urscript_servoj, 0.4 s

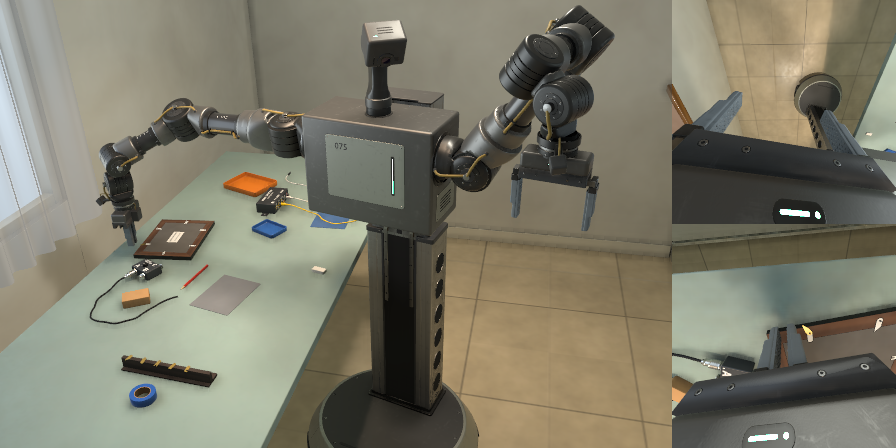R joints 80 95 -109 63 -64 14 128, 210 -805 47, 0 0 -100, -92 -39 0, 10. L joints -6 146 9 95 -82 55 107, 385 502 496, 0 0 -100, 0 -100 0, 110. Torso joints 725. Base. Camera 1454 713 1048, -75 -46 -47, -50 87 -5
servoj([1.3898, 1.6604, -1.8978, 1.0988, -1.1198, 0.2358, 2.2341]) # right
rq_move(231) # right
servoj([-0.1040, 2.5509, 0.1623, 1.6563, -1.4243, 0.9649, 1.8744]) # left
rq_move(0) # left
set_torso([0.725])
set_base([0.000, 0.000, 0.0000])

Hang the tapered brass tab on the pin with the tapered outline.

servoj([1.3435, 1.6645, -1.9800, 1.0674, -1.0095, 0.3076, 2.2562]) # right
set_base([0.000, 0.000, -0.0005])
